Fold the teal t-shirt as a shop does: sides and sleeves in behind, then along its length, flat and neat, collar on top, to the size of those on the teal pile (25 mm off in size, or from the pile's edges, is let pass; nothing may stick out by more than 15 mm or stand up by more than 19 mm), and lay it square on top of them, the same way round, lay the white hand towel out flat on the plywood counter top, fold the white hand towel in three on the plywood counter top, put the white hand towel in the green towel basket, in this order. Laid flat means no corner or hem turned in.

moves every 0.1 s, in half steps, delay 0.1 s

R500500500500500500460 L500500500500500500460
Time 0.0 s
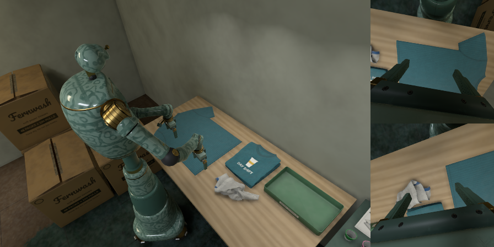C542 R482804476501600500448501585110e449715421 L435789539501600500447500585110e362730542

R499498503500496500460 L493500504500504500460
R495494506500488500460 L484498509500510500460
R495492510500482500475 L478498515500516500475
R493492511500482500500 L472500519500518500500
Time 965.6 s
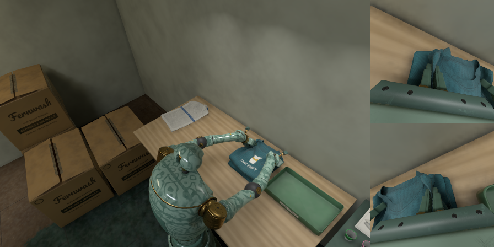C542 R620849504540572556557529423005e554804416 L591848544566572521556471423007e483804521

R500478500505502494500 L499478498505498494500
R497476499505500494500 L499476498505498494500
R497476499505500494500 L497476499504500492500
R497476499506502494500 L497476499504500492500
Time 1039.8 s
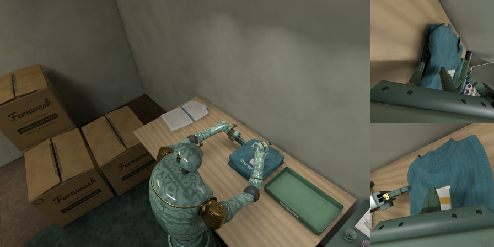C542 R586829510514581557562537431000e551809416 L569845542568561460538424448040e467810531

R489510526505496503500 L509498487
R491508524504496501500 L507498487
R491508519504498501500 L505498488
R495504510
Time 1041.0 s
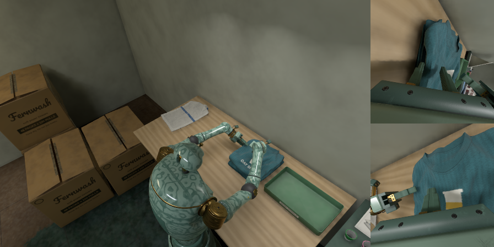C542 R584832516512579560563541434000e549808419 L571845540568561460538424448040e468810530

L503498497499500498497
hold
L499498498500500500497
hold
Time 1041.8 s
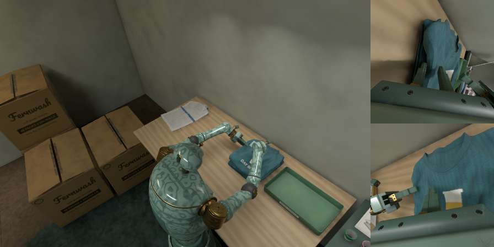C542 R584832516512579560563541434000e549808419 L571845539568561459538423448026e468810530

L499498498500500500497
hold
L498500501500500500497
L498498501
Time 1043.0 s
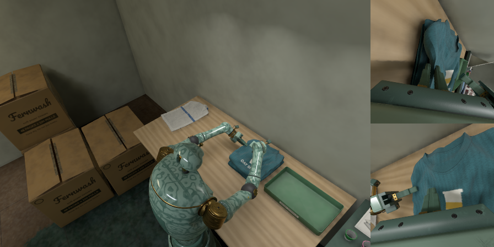C542 R584832516512579560563541434000e549808419 L571845539568561459538423448007e469810530

L499500498500500500497
hold
hold
hold
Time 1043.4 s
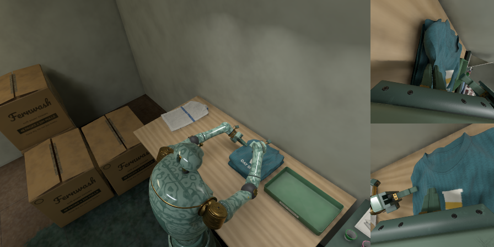C542 R584832516512579560563541434000e549808419 L571845539568561459538423449005e469810530

L501498496
L504496492499500498506
L506496492
L506498492499498498500
L505498490
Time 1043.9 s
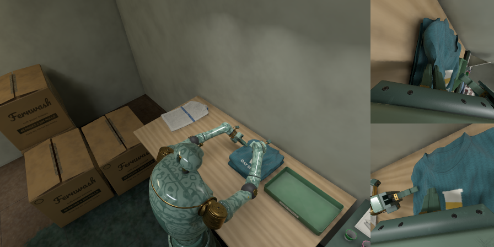C542 R584832516512579560563541434000e549808419 L572844538568560459538423449005e469810529

L503498491497500499500
L504498492
L506498492
L505496490499500498500
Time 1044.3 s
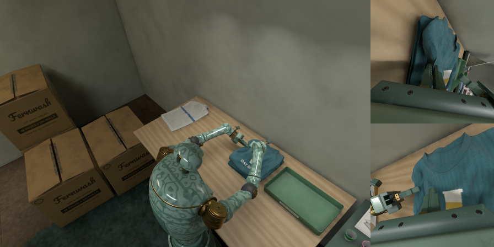C542 R584832516512579560563541434000e549808419 L574844536569559459537422450005e469811529

L503498491
L503502495497500499500
L501506496497500497500
L499510498497500497500
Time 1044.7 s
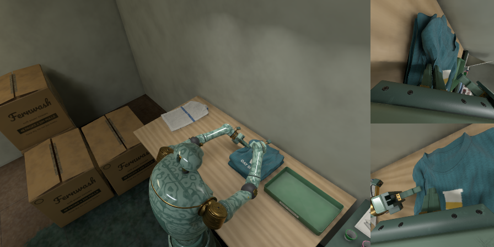C542 R584832516512579560563541434000e549808419 L575845534570558458536421451005e470812528

L499510498497500497500
L499504498497500499500
hold
hold
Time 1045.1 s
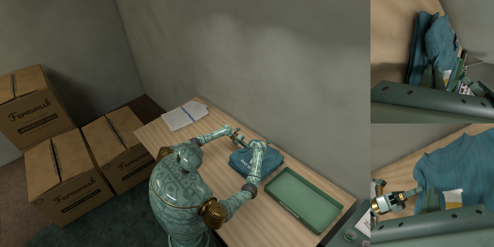C542 R584832516512579560563541434000e549808419 L575846534571556457535419453005e470812527

L500500500
hold
R490514514499502498500
R477540541497510499500
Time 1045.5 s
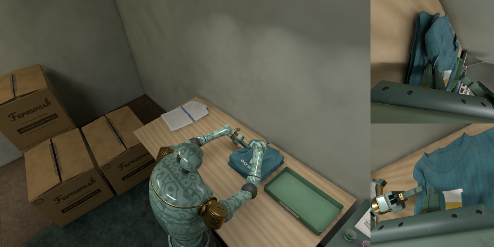C542 R583833517512579560563540434000e548808420 L575846534571556457535419453005e470812527

R476552543497512499500
R486546523
R497538503
R499532498
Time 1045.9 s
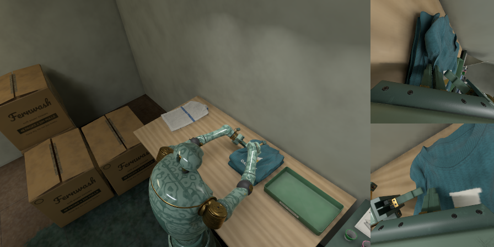C542 R580844523516580558560539430000e543808425 L575846534571556457535419453005e470812527

R498506501
R498466501
R488454489
R468474470
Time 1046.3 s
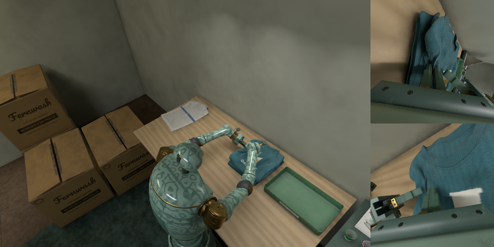C542 R579840522516579559560539430000e544809424 L575846535571556457535419453005e470812527

R463504468
R480526483
R494534495
R499532498
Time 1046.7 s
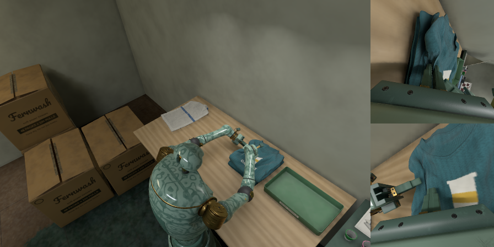C542 R575844518516579559560539430000e543816419 L575846534571556457535419453005e470812527

R499508498
R500466500
R516454499
R544476499
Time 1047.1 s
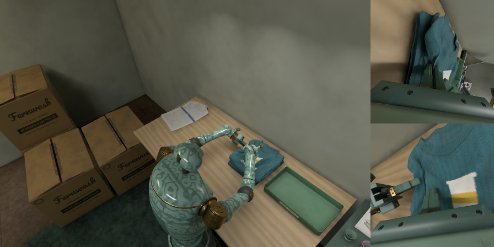C542 R576840518516579559560539430000e544814419 L575846534571556457535419453005e470812527

R549504497
R525524499
R504532499
R497532499
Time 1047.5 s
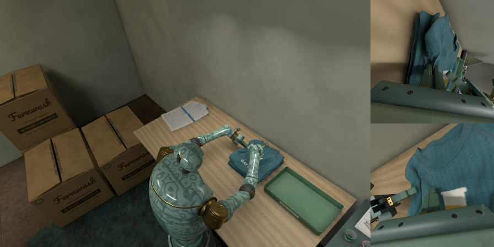C542 R583844518516580558560540430000e545812420 L575846534571556457535419453005e470812527

R499506498
R500466500
R500454500
R497474499
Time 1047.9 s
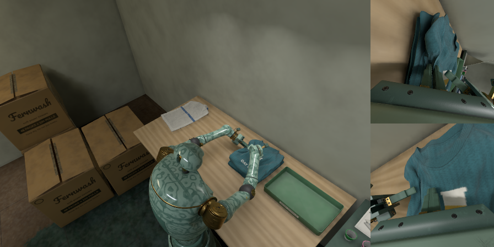C542 R583840518516579559560539430000e546811420 L575846534571556457535419453005e470812527

R499494498
hold
hold
R503488491 L497494499500500500515
